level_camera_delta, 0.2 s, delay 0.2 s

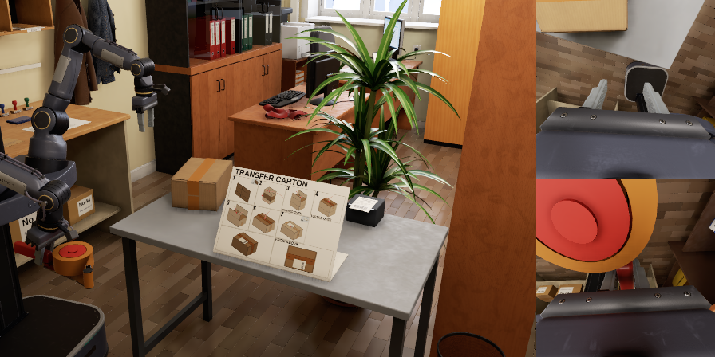R -631 805 1362, -31 94 14, -40 0 -92, 22. L -455 600 2007, 0 100 0, -29 0 -96, 60. Base. Camera 932, 1 37 93, 100 -2 0

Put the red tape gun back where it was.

R500498501500500499478 L500500501 B547423569
